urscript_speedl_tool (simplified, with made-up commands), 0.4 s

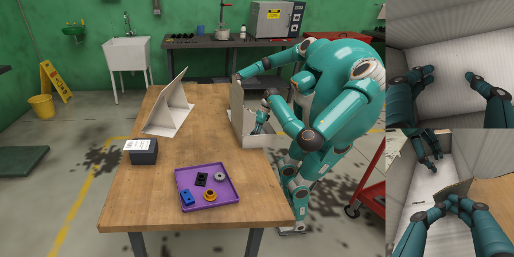R 258 648 1180, -2 60 -80, -100 0 2, 0, tips 0 -4 145, 12 5 146, -12 5 146. L 301 674 989, -29 96 0, 16 5 99, 60, tips 0 38 145, 12 -38 147, -12 -38 147. Base. Camera 1495, -1 54 84, 100 2 0

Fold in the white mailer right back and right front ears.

right: speedl(in_tool([0.074, -0.021, 0.095, -0.56, -0.07, 0.44]), a=5)
right: rq_move(255)
right: set_thumb([0.000, 0.011, -0.004])
right: set_index([0.000, -0.007, -0.003])
right: set_middle([0.000, -0.006, -0.004])
left: speedl(in_tool([0.000, 0.000, 0.000, 0.00, 0.00, 0.00]), a=5)
left: rq_move(129)
left: set_thumb([0.000, 0.003, 0.000])
left: set_index([0.000, 0.000, 0.000])
left: set_middle([0.000, 0.002, 0.001])
set_base([0.000, 0.000, 0.000])
